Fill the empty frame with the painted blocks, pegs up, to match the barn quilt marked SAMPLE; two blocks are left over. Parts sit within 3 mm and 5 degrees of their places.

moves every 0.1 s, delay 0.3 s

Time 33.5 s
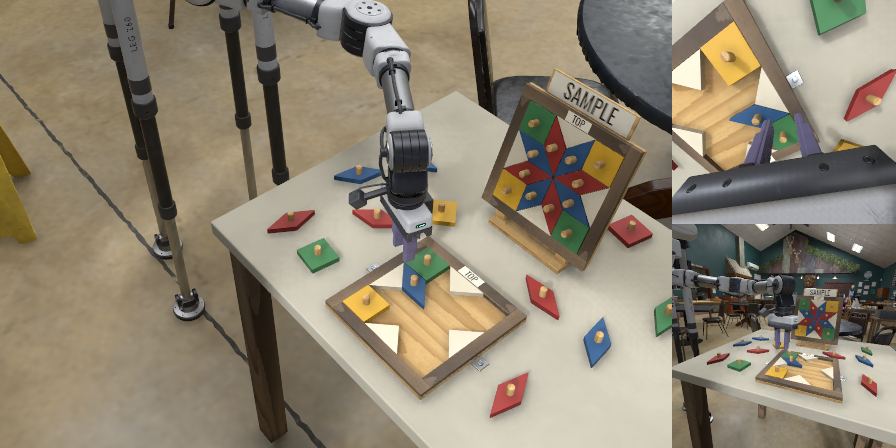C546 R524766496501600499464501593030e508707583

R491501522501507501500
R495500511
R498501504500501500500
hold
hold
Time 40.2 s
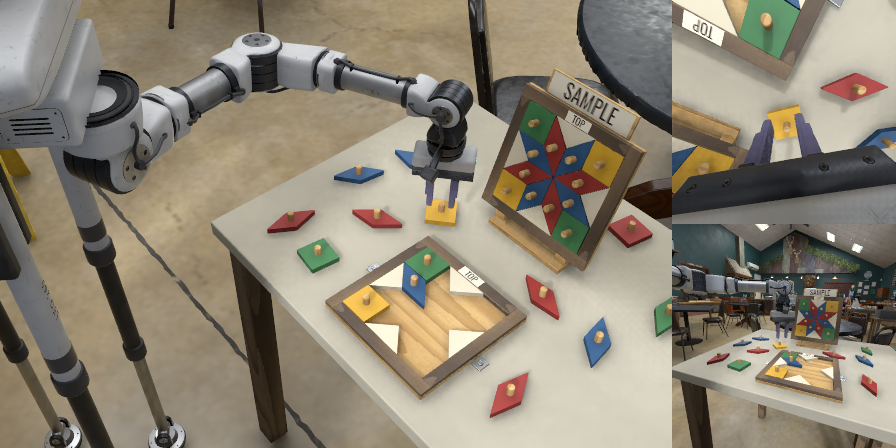C546 R543766525500600500402500518030e458708556

B512462531
B511463530
B511465529
B510467528
B510468527
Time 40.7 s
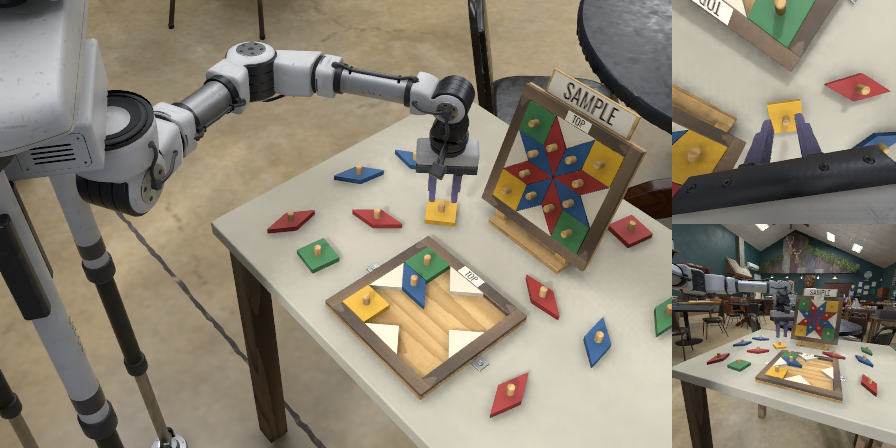C546 R544766528500600500400500507030e456708549

B509469525
B509470524
B508472523
B508474522
B508475521
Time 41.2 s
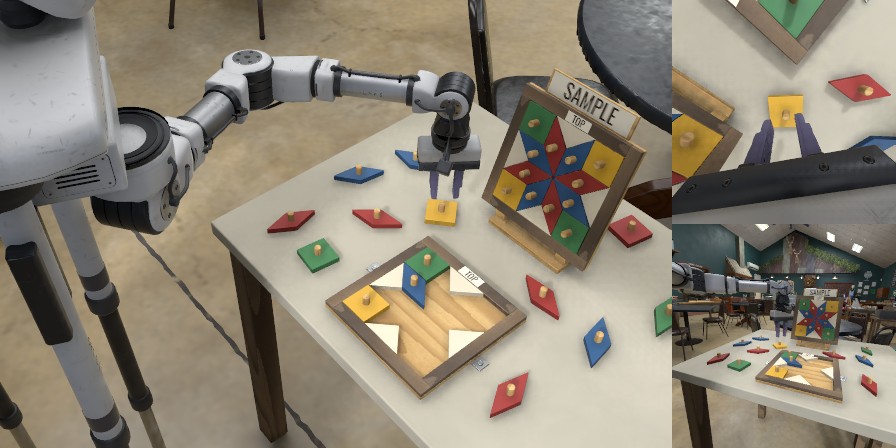C546 R545766531500600500400500497030e456708543

B507476519
B506478518
B506480516
B506482515
B505483514
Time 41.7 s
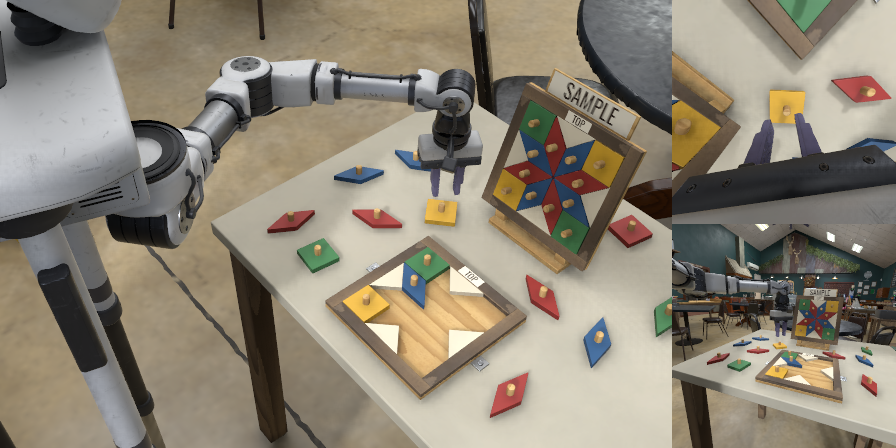C546 R546766532500600500401500489030e456708538

B504485513
B503487511
B503489509
B503490508
B503492506
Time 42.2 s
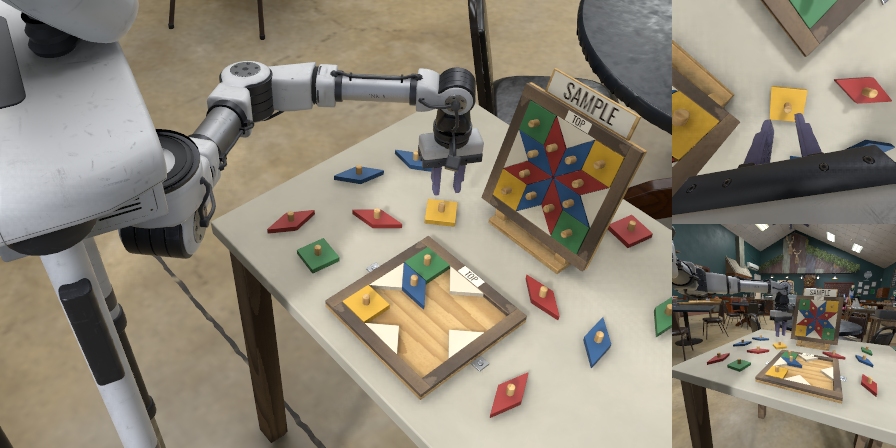C546 R546766534500600500401500484030e456708534

B502494505
B501496503
hold
hold
hold
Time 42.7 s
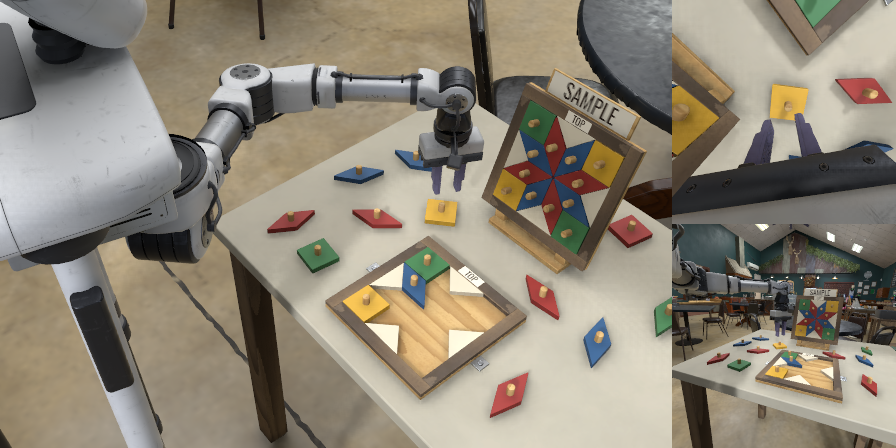C546 R546766534500600500402500481030e456708532

R497509496
R494517492
R494523493
R497522497500501500500
R499517499
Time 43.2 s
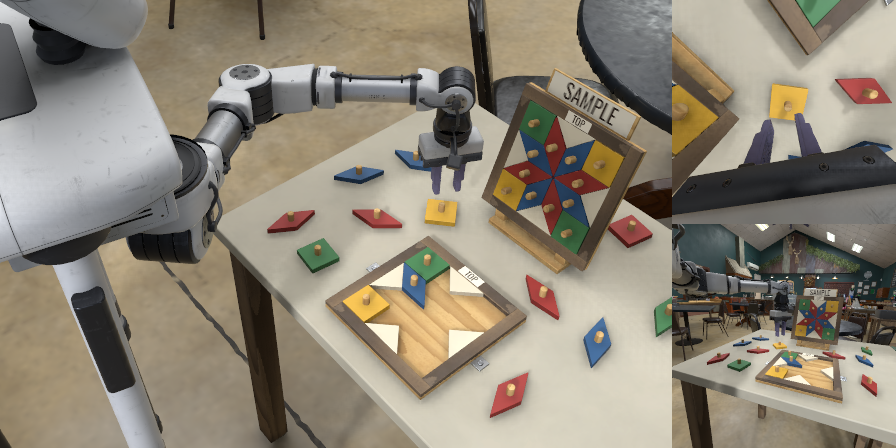C546 R546767534500600500402500481030e456708532

R500509499
hold
hold
R500500501500500500470
hold
